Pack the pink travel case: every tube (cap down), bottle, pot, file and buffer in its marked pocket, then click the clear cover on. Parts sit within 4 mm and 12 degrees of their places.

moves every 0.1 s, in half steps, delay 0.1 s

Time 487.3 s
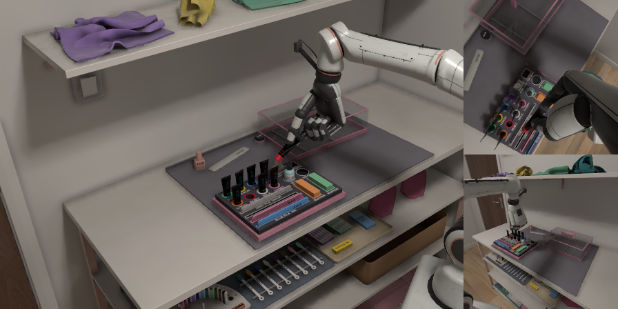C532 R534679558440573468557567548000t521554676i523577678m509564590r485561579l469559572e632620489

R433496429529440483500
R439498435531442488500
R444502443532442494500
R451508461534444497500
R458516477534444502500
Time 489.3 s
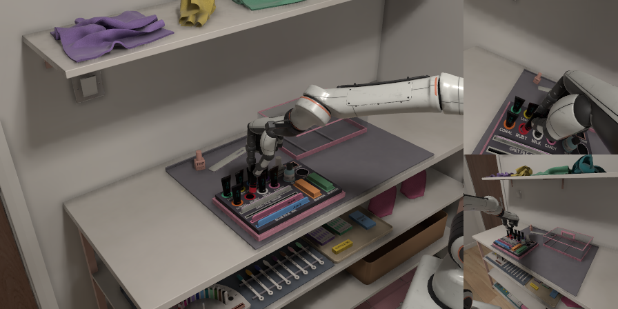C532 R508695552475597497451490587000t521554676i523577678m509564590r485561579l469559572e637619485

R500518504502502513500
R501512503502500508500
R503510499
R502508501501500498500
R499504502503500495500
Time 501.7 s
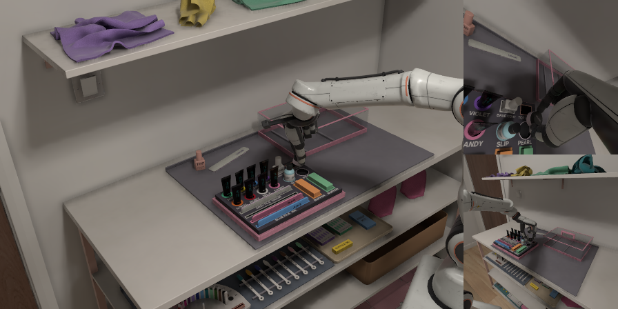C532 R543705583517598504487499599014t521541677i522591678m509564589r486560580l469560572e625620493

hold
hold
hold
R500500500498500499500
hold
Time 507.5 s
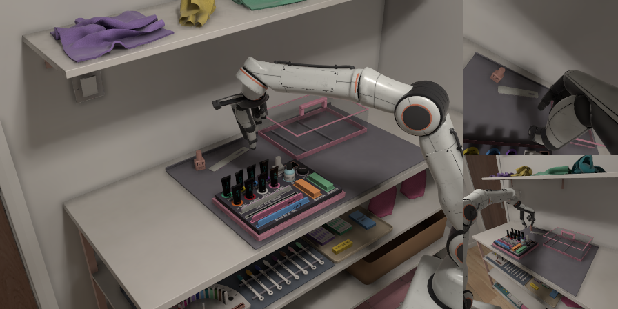C532 R502694592513599503473501596021t522537676i522598678m509561604r486557593l470556584e596632508

R397520543498492515500
R403520540498494515500
R419516533499494513500
R439512524500496512500
R466504514
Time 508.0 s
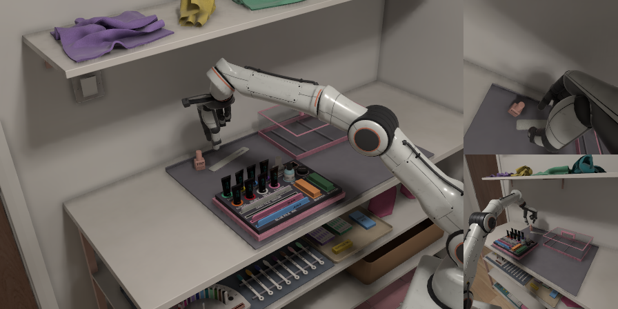C532 R474700602504600500467502594025t521534676i522600677m509562606r486557594l470556585e576653521

hold
hold
hold
R484522500
R469542498
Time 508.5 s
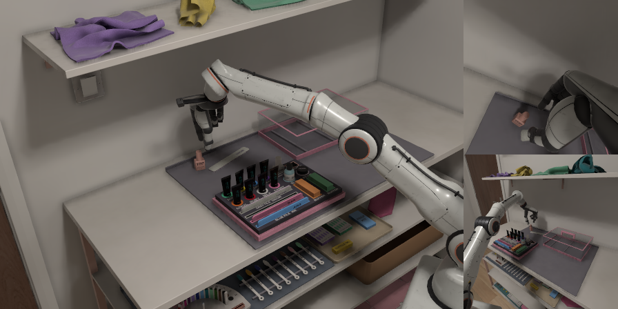C532 R470701604500600500466500594025t521534676i522600677m509562606r486557594l470556585e573658523

R472556497
R485550498
R496544500
R500534500
R503518499
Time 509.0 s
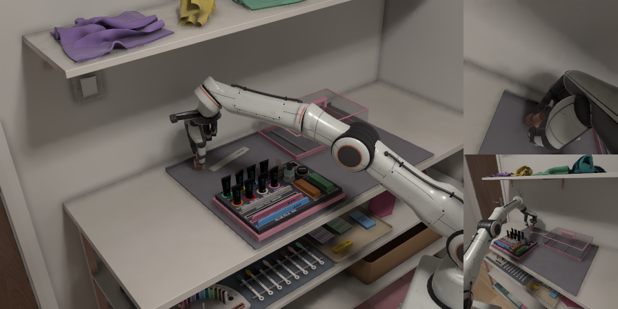C532 R464714604501600500466500594025t521534676i522600677m509562606r486557594l470556585e569663523

hold
hold
hold
Rt500503500
Rt500505500i499498500
hold
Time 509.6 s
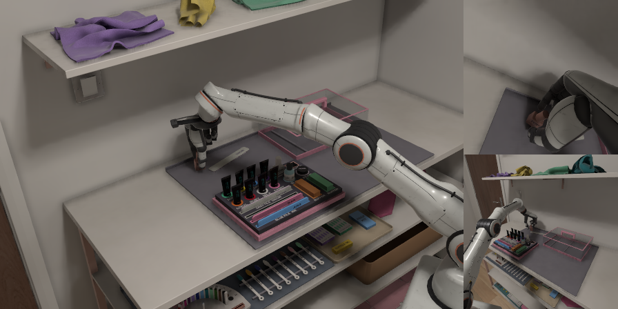C532 R464716604500600500466500594025t521534676i522600677m509562606r486557594l470556585e569662523

Rt500504500
Rt500503500i500497500
Rt500503500
Rt500503500i500497500
Rt500503500i500497500
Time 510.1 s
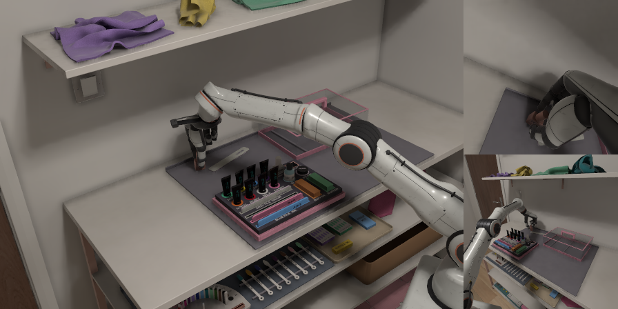C532 R464716604500600500466500594017t522541676i522597678m509561606r486557594l470556585e569662523

Rt500503500i500497500
Rt500503500i500497500
Ri500497500
Rt499503500i499497500
Rt499503500i499496500
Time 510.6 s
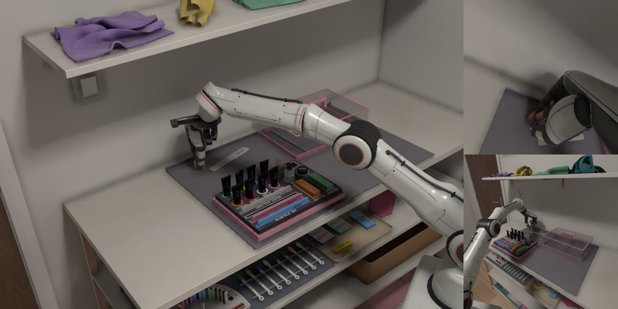C532 R464716604500600500466500594011t522545676i522593678m509561606r486557594l470556585e569662523

Rt500503500i500496500
Rt500503500i501496500
Rt500503500i501495500
Rt500501499i500498499
Rt501507498i501493498m500500497r500500497l500500498
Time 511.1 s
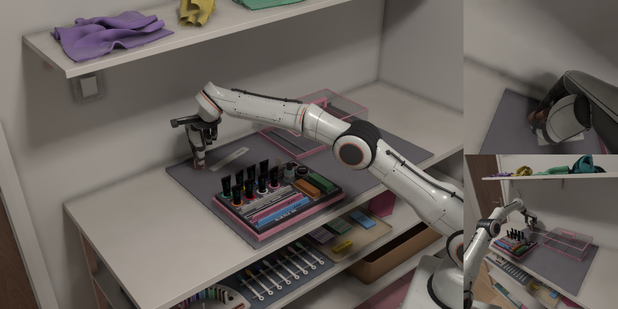C532 R464716604500600500466500594006t521548677i522589678m509561606r486557594l470556585e569662523

Rt501512496i501488496m500499495r500500496l501500496
Rt502514496i502487496r500500496l501501496
Rm500500495r500500496l501501496
Rm500500495r500500496l501501496
Rr500501496
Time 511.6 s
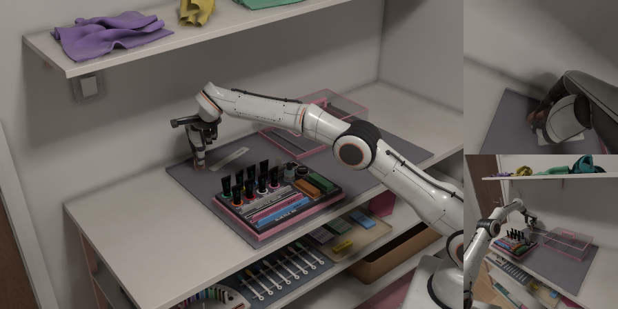C532 R464716604500600500466500594004t522549676i522587677m509561600r486557589l470556580e569662523

Rm500500496r500501496l500501497
Rm500500496r500501496l500501497
R501496498
R501482498m500500496r499501497l500501497
R507468500
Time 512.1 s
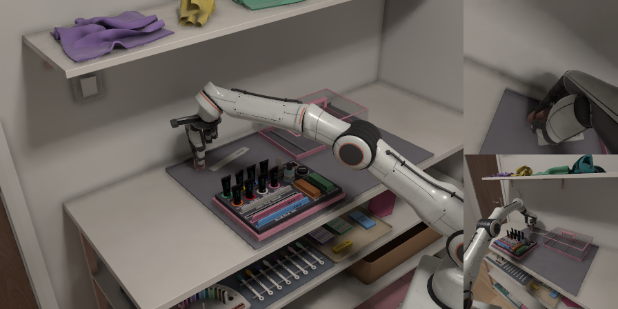C532 R464716603500600500466500594004t522549676i523587677m509561594r486558583l470558575e569662523

R529460499503496499500m500501497r499502498l500501498
R552458499505492499500
R572458497508490498500m500502498r500502499
R585464498511488497500
R594468496511488497500
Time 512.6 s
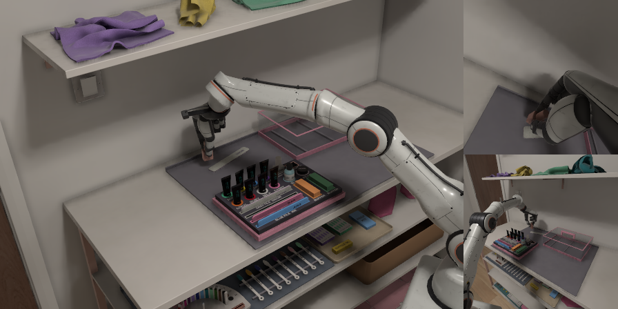C532 R473707603501600504462497592004t522549676i523587677m509563590r486560580l469559572e579648519

R601466495511486497500
R611466494512484496500
R615470488512486496500
R617480480511488497500
R613494468507490497500
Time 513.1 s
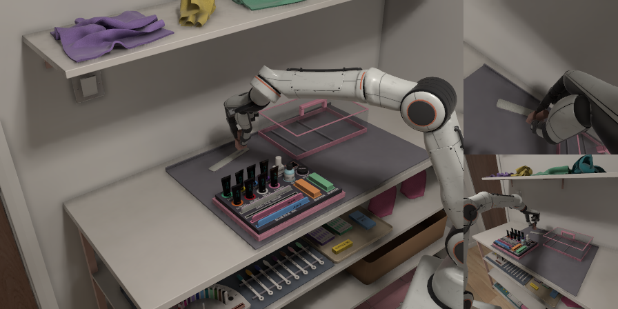C532 R502698602502599516449487585005t522549676i523587677m509564589r486560580l469559572e606627507

R611508460505494496500
R606518452502496497500
R594522452501498498500
R573520460499498497500
R550514472
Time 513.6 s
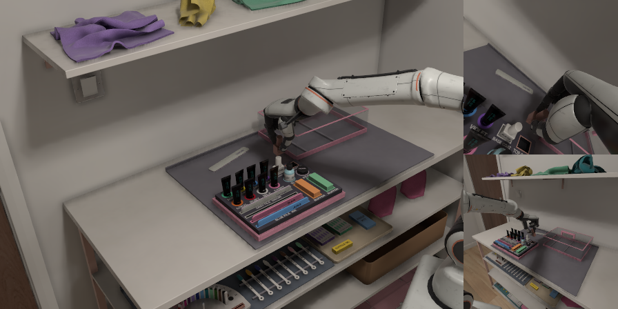C532 R530701592500597523443481580005t522549676i523587677m509564589r486560580l469559572e631620490

R524508487
R507502497
hold
hold
hold
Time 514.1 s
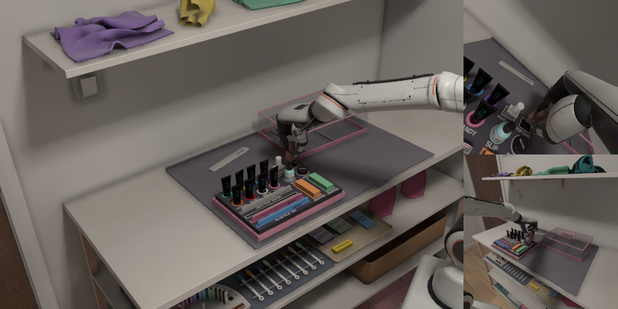C532 R537703588501598522443483580005t522549676i523587677m509564589r486560580l469559572e636619486

R503500499500502500500
R505512499502504504500
R508524498505506508500
R507526500
R503518499
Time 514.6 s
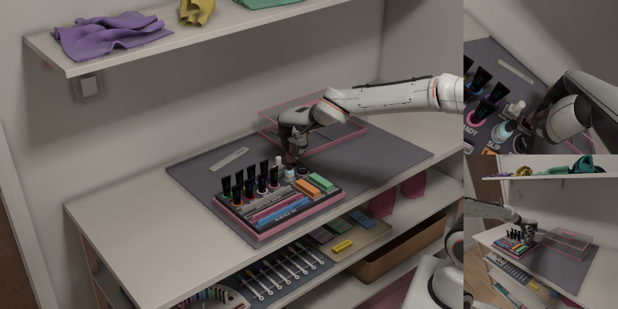C532 R538705588500597523445480581005t522549676i523587677m509564589r486560580l469559572e636619485

R500510496502500501500
R499504490
R499500490
R501500494497502501500
R502502504487502499500t503514496i501488497
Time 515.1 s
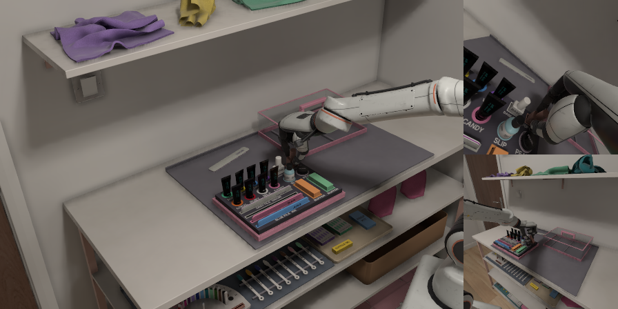C532 R537708586499597525446478581005t522549676i523587677m509564589r486560580l469559572e636619485

R502504513477500500500
R501508517470498503500
R504510516472500504500
R503510514483500501500
R503504507
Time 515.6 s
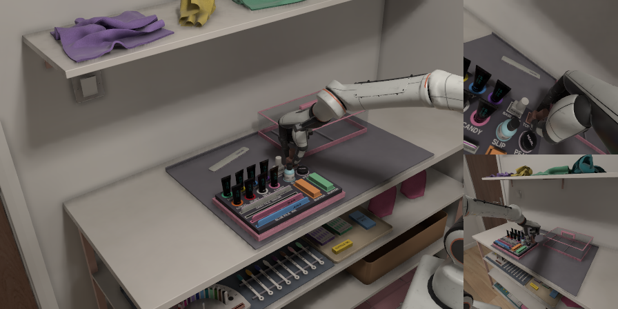C532 R538710588497600505446494584004t522551676i522589678m509564589r486560580l469559572e631620490

R502500501
hold
Rt502512497i502486496
hold
Rt501509497i501489497
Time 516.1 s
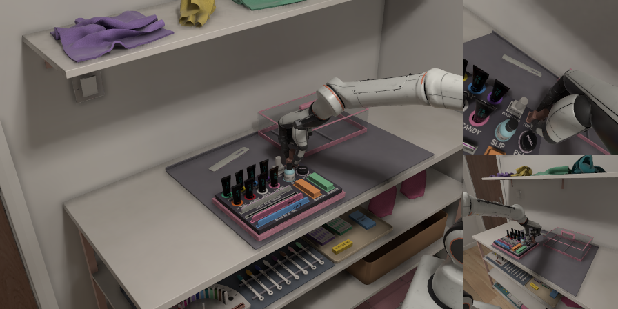C532 R538711589498600503446497584004t522551676i522588678m509564589r486560580l469559572e630620491

Rt500503499i500497499
Rt500500499i500501500
Rt500499500i500502500
Rt501499500i500502500
Rt501498500i500502500
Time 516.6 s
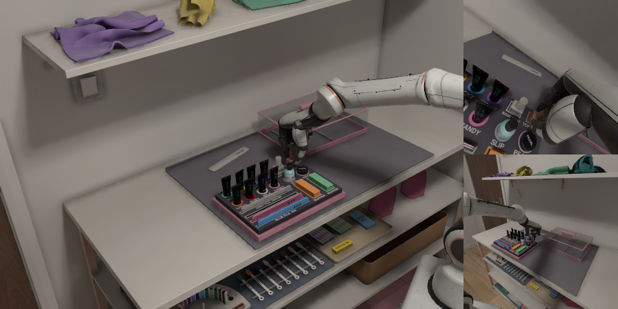C532 R538711589498600503446496584007t522549676i522590678m509564589r486560580l469559572e630620491

Rt500493500i500505500m500499503r500499502l500499502
Rt499487500i499510500r500496504
Rt499488501i500507500m500499510r500498508l501497507
Rt500491501i500503500r500499506l501498505
Rt499491501m499500509r500500504l501497505
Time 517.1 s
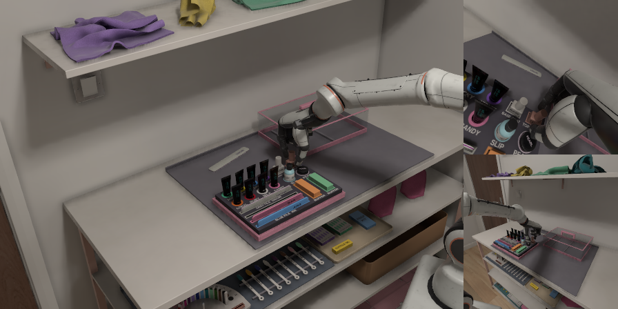C532 R538711589497600503446496584019t522540676i521600678m510562593r486557584l469557575e630620491

Rt499491501m499500503r500500503l501498504
Rt499490501m500500503r500500503
Rt499489502m500500503r500500503l501500503
R504500498t499488502r500500503
R504484498m500500503r500500503l500501502
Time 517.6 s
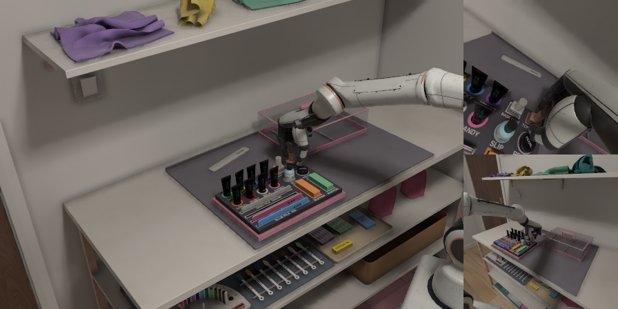C532 R537710589497600503446496584021t522538676i522600678m509562602r486557591l470554582e630620491

R503466495t498488501
R501448498t500498500
R501448498t501505500
R502454501t501506500
R500464500
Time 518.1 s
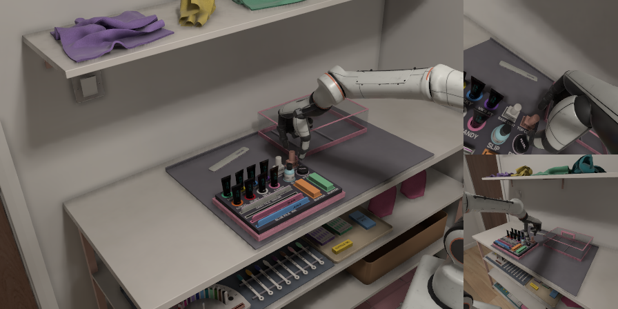C532 R538701589497600503446496584031t521529677i522600678m509562605r486557594l470555584e632620489

R500480500t500502499
hold
R503500499
hold
R501498498499500502500
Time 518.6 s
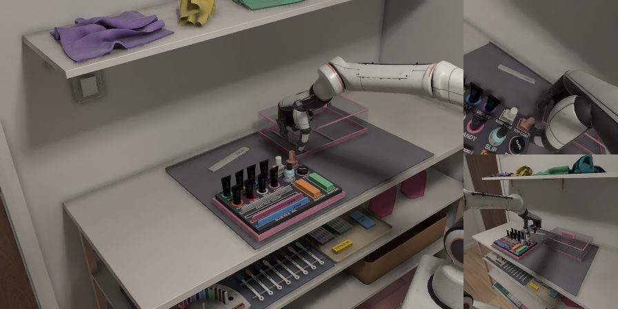C532 R538697589498600503446496584026t522533676i522600678m509562605r486557594l470555584e633619489

hold
R502494501
R502482501e499484502
R501466498e500466500
R501452498e500458500
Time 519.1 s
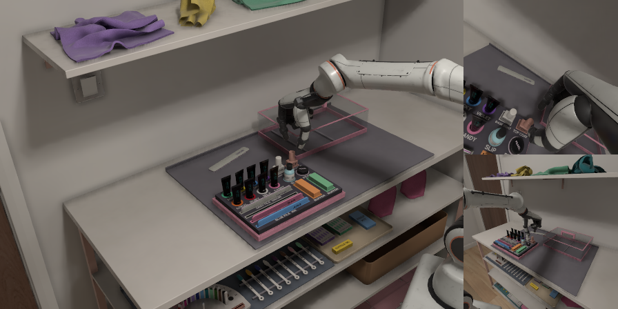C532 R538694589497600502446496584026t522533676i522600678m509562605r486557594l470555584e633618489

R503448499e500458500
R502450501e500458500
R500456500e499458502
R500464500e499458502
R501476498e499462502
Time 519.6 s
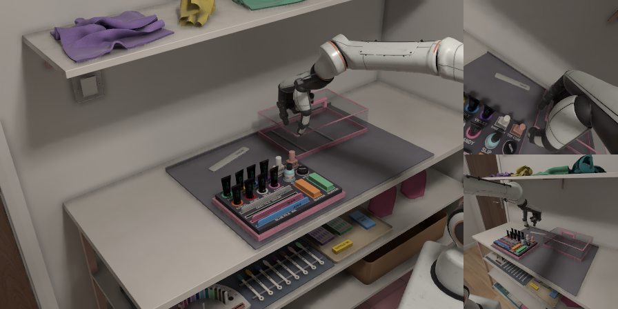C532 R538681589497600502446496584026t522533676i522600678m509562605r486557594l470555584e633607489

hold
hold
hold
hold
R502496501
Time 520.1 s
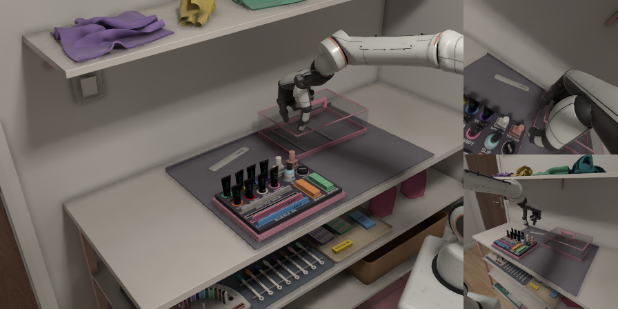C532 R538679589497600502446496584026t522533676i522600678m509562605r486557594l470555584e633602489

Ri500501500
Rt499491502i499511502
Rt499475503i499526502
Rt500461501i500540499
Rt501462497i501531497
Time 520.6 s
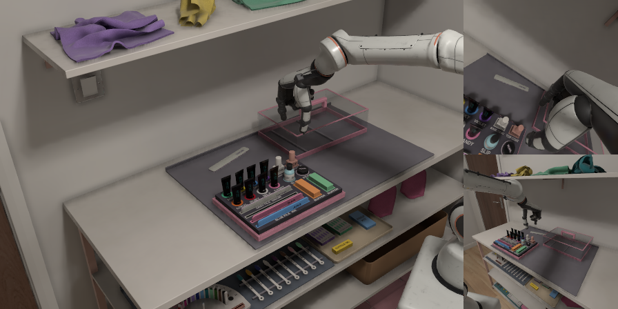C532 R538679589497600502446496584053t521516679i521620681m509562605r486557594l470555584e633602489

Rt501476496i501521496
hold
hold
hold
hold
hold
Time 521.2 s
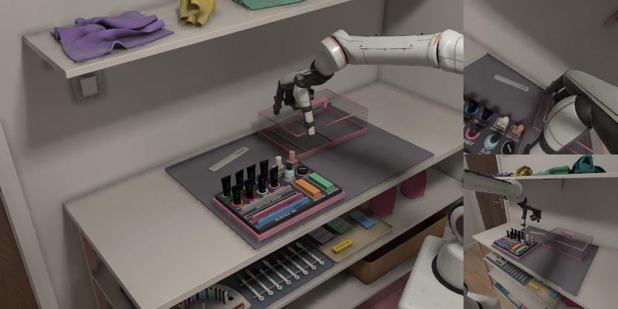C532 R538679589497600502446496584099t522484675i522648676m509562605r486557594l470555584e633602489

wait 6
R496504502t500505502i500494502
R489508507500498500500t500511501i500487502
R482512510500496500500t500512501i500483501
R478516513500496500500t500511501i500491500
R474518517500496500500i500492499
R471520520500496500500i500490500
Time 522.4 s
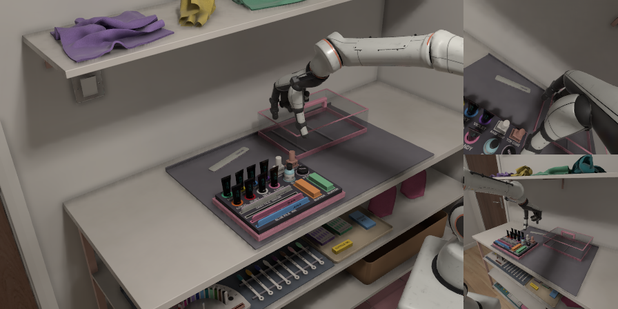C532 R534682591497600502445497583078t522497678i522631678m509562605r486557594l470555584e629602492

R469522521500494500500t499502498i499488500
R468524518500494500500t500507499i500487500
R467524520500494500500t500509499i500488494
R469522521502494501500t500510500i501488487
R469522521502496501500t500512500i502488480
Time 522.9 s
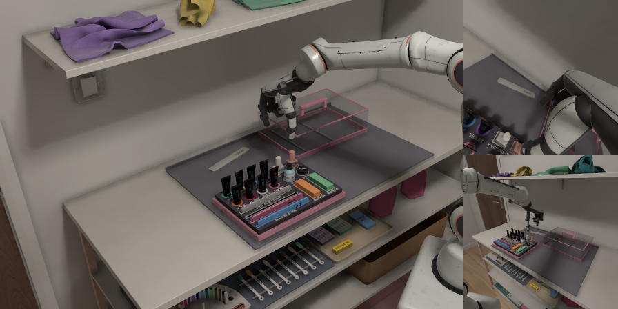C532 R525688597499600501440499580059t522507677i521613676m509562605r486557594l470555584e621604501

R468522518501496503500t500511498i502490485
R467524520499494502500t500510494i501497492
R469522521500494500500t500510487i500498498
R469522521502496501500t501511480i500499500
R469522521502496501500t501510484
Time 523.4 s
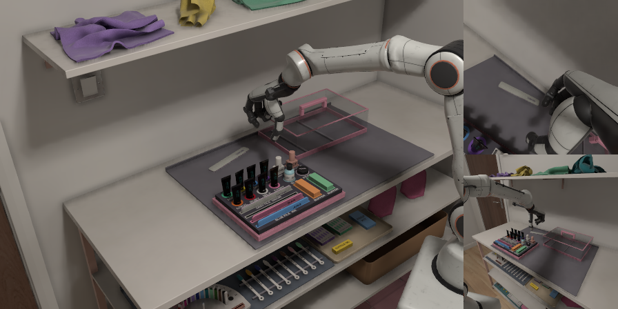C532 R516695603499600500436499577035t522525670i524600656m509562605r486557594l470555584e613608509

R470522519502494501500t499501502i500497500m500500499r500500499
R470522519501494503500t499497503i500499500m499500500r499500500
R470522519499494502500t501502497i500501500
R469524521500496500500m500500501
R467524520502496501500t500500499i500499500
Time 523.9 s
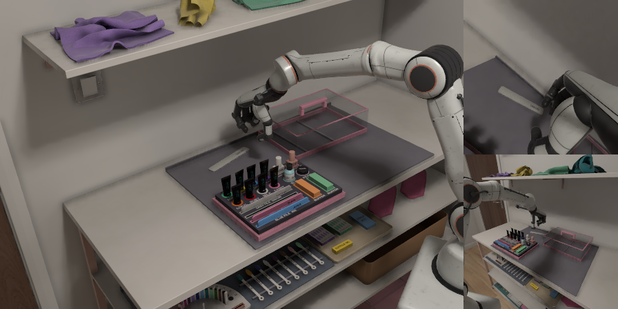C532 R507702608500600500432500573027t522531659i524597656m508562605r485557594l470555584e605613517

R467522520502494501500t500502500i501495498m500500497r500500497l501501498
R470522519502494501500t500501499i499500500m500501500r501500500l501500500
R470522519501496503500i500502501m500500501l500500501
R473518518501496503500
R476516516500496500500i500501500
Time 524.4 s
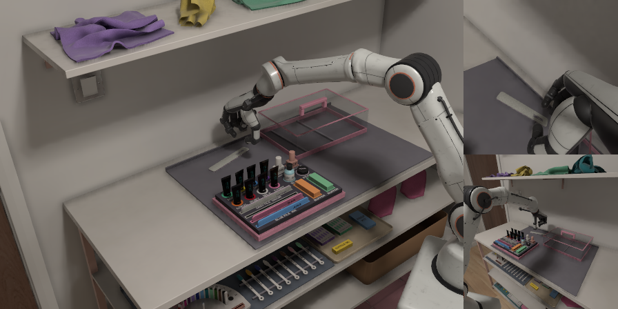C532 R498709614500600500429500570023t523535655i524597656m509562605r486557593l470555584e597621524

R481514512500496500500
R485512510
R489506507
R492502505501498503500
hold
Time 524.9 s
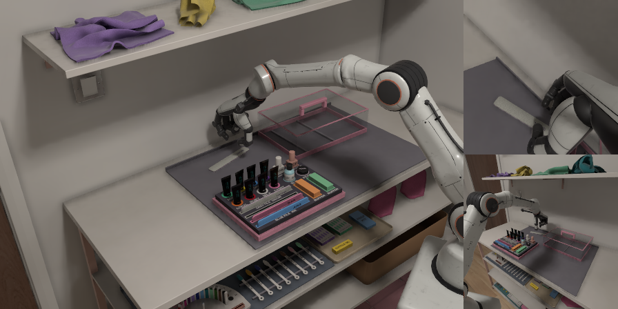C532 R492712618501600500427501568024t524535655i524598656m509562606r486557594l469555585e592626528

R502500501502500501500
hold
R501498498
R499500497
R489518487
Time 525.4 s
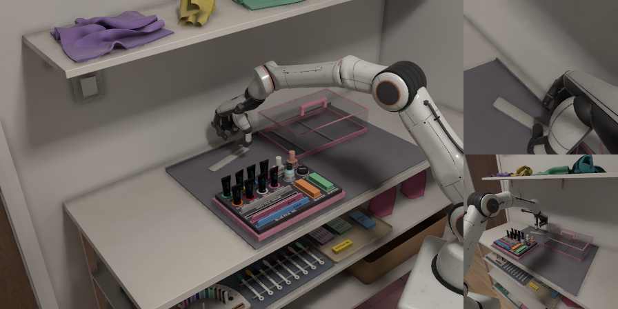C532 R492713618500600500426500567024t524535655i524598656m509562606r486557594l469555585e592626529

R479540476
R480552479
R489550487
R499544495
R501534498
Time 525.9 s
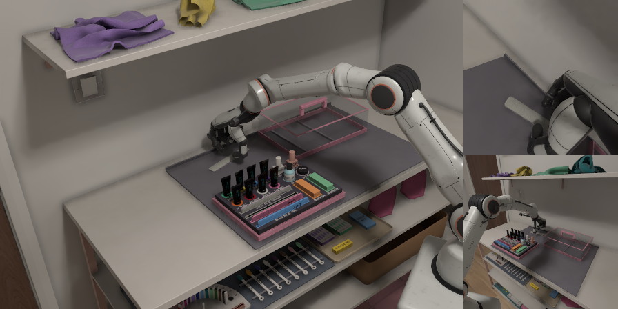C532 R488723614500600500426500567024t524535655i524598656m509562606r486557594l469555585e589629529

R500516500
hold
hold
Rt501506500i501496501
hold
